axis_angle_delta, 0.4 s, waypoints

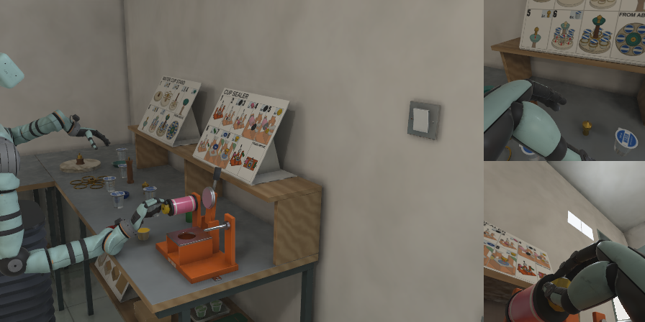R 519 -311 155, 100 0 1, -1 -40 91, 15, tips 23 29 102, 19 54 104, 3 61 105. L 489 267 251, 46 -54 -70, -77 -64 0, 76, tips 13 5 104, 18 -83 106, 3 -84 105. Base. Camera -50 -1712 731, 51 81 -27, 85 -53 0

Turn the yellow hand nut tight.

right position: 0.0 -0.7 -0.5; rotation: 0.49 0.71 -0.51 0.5; gripper: 5.0; thumb: -1.0 -2.4 0.3; index: -0.1 1.7 0.1; middle: 0.0 0.9 0.0
left position: 0.1 -0.3 0.1; rotation: 1.00 0.04 0.00 0.2; gripper: 7.7; middle: 0.0 0.0 0.0
base: 0.0 0.0 -0.1
